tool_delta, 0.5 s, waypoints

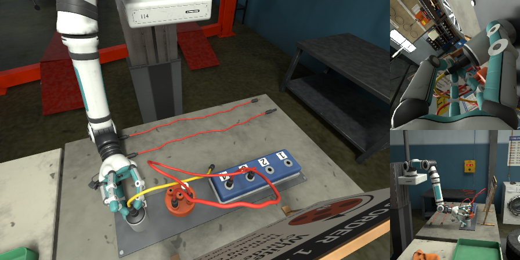R -154 512 180, 49 24 -84, 86 3 51, 14, tips 0 -17 146, 89 -29 145, 5 12 146, -10 11 145, -89 -29 145. Base. Camera 637, 2 75 66, 100 -2 0

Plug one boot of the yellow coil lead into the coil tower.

R500500491500501500510t500494499i501500499m503505499r496505500l498500499 B500500500
